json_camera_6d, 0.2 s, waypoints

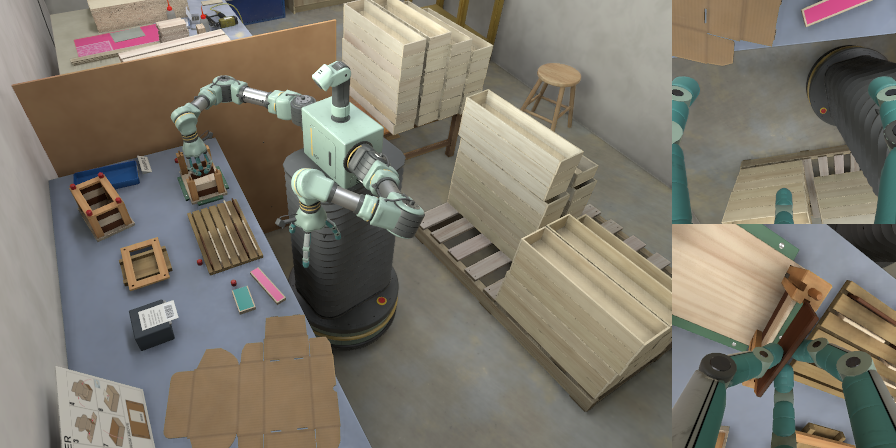R -540 -216 2025, 9 73 68, 41 59 -69, 11, tips 0 -9 146, 13 8 147, -13 8 148. L -72 56 1517, 0 70 72, -76 -47 45, 142, tips 0 82 147, 71 -41 147, -71 -41 147. Base. Camera 1444, 0 -70 -72
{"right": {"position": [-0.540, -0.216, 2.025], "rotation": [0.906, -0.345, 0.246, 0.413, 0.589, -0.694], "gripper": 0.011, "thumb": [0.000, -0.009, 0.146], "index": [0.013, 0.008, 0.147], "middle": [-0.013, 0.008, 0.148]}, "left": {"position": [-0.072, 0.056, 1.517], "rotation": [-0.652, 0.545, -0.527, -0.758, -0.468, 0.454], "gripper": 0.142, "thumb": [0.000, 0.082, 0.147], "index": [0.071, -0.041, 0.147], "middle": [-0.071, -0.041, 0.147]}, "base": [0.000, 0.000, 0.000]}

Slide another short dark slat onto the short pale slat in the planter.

{"right": {"position": [-0.539, -0.212, 2.030], "rotation": [0.907, -0.292, 0.302, 0.420, 0.586, -0.693], "gripper": 0.000, "thumb": [0.000, 0.000, 0.141], "index": [0.011, 0.001, 0.145], "middle": [-0.012, 0.001, 0.146]}, "left": {"position": [-0.072, 0.056, 1.517], "rotation": [-0.658, 0.538, -0.527, -0.753, -0.473, 0.458], "gripper": 0.142, "thumb": [0.000, 0.082, 0.147], "index": [0.071, -0.041, 0.147], "middle": [-0.071, -0.041, 0.147]}, "base": [0.000, 0.000, 0.000]}
